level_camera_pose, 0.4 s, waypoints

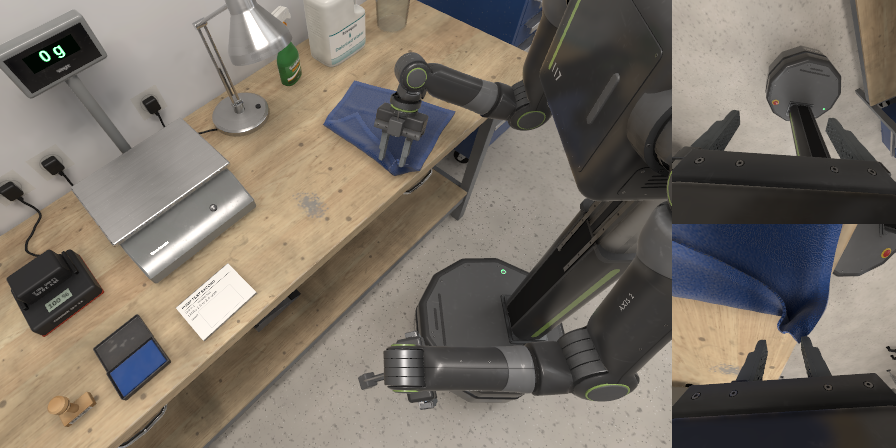R 80 773 648, -19 92 -34, 89 1 -46, 42. L 117 891 173, 28 95 17, -14 -13 98, 110. Camera 1743, -7 85 51, 100 8 0
R520693412481592466589501454042 L529723293528595517486487598110

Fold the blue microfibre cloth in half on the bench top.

R506691431493596474600507498042
